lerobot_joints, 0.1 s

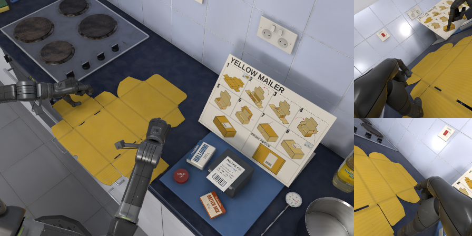R joints 42 48 -35 92 69 -44 -9, 590 -246 69, 32 23 -92, 79 47 39, 71, tips 15 -13 123, 16 103 125, 6 44 74, -10 40 66, -21 39 59. L joints 34 39 -46 114 18 -40 36, 528 85 61, 50 -28 -82, -72 40 -57, 33, tips 16 -13 113, 16 -78 109, 6 -44 74, -10 -40 66, -21 -39 59. Torso joints 343. Base. Camera 99 -774 1108, 46 40 -80, 67 -75 1
{"right_j1.pos": 41.9, "right_j2.pos": 48.3, "right_j3.pos": -35.0, "right_j4.pos": 91.8, "right_j5.pos": 69.3, "right_j6.pos": -43.9, "right_j7.pos": -9.0, "right_grip.pos": 74, "right_thumb_x.pos": 15.2, "right_thumb_y.pos": -12.6, "right_thumb_z.pos": 122.6, "right_index_x.pos": 15.6, "right_index_y.pos": 103.3, "right_index_z.pos": 124.6, "right_middle_x.pos": 6.0, "right_middle_y.pos": 43.7, "right_middle_z.pos": 74.3, "right_ring_x.pos": -10.0, "right_ring_y.pos": 40.1, "right_ring_z.pos": 66.1, "right_little_x.pos": -21.5, "right_little_y.pos": 39.1, "right_little_z.pos": 59.4, "left_j1.pos": 34.3, "left_j2.pos": 39.2, "left_j3.pos": -46.0, "left_j4.pos": 113.5, "left_j5.pos": 17.5, "left_j6.pos": -40.4, "left_j7.pos": 35.6, "left_grip.pos": 34, "left_thumb_x.pos": 15.7, "left_thumb_y.pos": -12.8, "left_thumb_z.pos": 112.7, "left_index_x.pos": 15.9, "left_index_y.pos": -77.8, "left_index_z.pos": 109.2, "left_middle_x.pos": 6.3, "left_middle_y.pos": -43.5, "left_middle_z.pos": 74.2, "left_ring_x.pos": -9.8, "left_ring_y.pos": -40.0, "left_ring_z.pos": 66.0, "left_little_x.pos": -21.4, "left_little_y.pos": -39.1, "left_little_z.pos": 59.5, "t1.pos": 342.6, "forward.pos": 0.0, "left.pos": 0.0, "turn_left.pos": 0.0}

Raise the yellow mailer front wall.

{"right_j1.pos": 46.6, "right_j2.pos": 45.7, "right_j3.pos": -37.6, "right_j4.pos": 87.3, "right_j5.pos": 79.2, "right_j6.pos": -52.2, "right_j7.pos": -18.8, "right_grip.pos": 75, "right_thumb_x.pos": 15.3, "right_thumb_y.pos": -12.6, "right_thumb_z.pos": 122.6, "right_index_x.pos": 15.7, "right_index_y.pos": 105.4, "right_index_z.pos": 123.5, "right_middle_x.pos": 6.0, "right_middle_y.pos": 43.3, "right_middle_z.pos": 74.3, "right_ring_x.pos": -10.0, "right_ring_y.pos": 40.1, "right_ring_z.pos": 65.7, "right_little_x.pos": -20.8, "right_little_y.pos": 38.6, "right_little_z.pos": 59.5, "left_j1.pos": 29.2, "left_j2.pos": 38.8, "left_j3.pos": -46.8, "left_j4.pos": 120.5, "left_j5.pos": 13.9, "left_j6.pos": -40.1, "left_j7.pos": 35.8, "left_grip.pos": 33, "left_thumb_x.pos": 15.7, "left_thumb_y.pos": -15.8, "left_thumb_z.pos": 108.7, "left_index_x.pos": 15.9, "left_index_y.pos": -78.8, "left_index_z.pos": 109.2, "left_middle_x.pos": 6.3, "left_middle_y.pos": -43.5, "left_middle_z.pos": 74.3, "left_ring_x.pos": -9.8, "left_ring_y.pos": -39.9, "left_ring_z.pos": 66.0, "left_little_x.pos": -21.2, "left_little_y.pos": -39.2, "left_little_z.pos": 59.5, "t1.pos": 342.6, "forward.pos": 0.1, "left.pos": 0.0, "turn_left.pos": 0.0}
